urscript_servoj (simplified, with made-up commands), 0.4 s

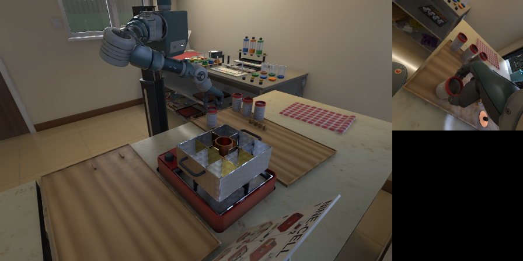R joints 82 64 -113 124 75 -31 -9, 387 -102 858, 0 0 -100, 34 94 0, 51, tips 15 12 124, 23 78 125, 6 77 125, -10 40 66, -21 39 59. Torso joints 712. Base. Camera 831 -929 1277, -47 72 -50, 84 54 -2
servoj([1.4330, 1.1089, -1.9693, 2.1645, 1.3040, -0.5462, -0.1487])
rq_move(120)
set_thumb([0.015, 0.012, 0.124])
set_index([0.023, 0.078, 0.125])
set_middle([0.006, 0.077, 0.125])
set_ring([-0.010, 0.040, 0.066])
set_little([-0.021, 0.039, 0.059])
set_torso([0.712])
set_base([0.000, 0.000, 0.0000])

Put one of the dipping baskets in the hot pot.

rq_move(170)
set_thumb([0.017, 0.039, 0.119])
set_index([0.022, 0.064, 0.123])
set_middle([0.006, 0.065, 0.122])
set_ring([-0.010, 0.040, 0.061])
set_little([-0.020, 0.040, 0.055])
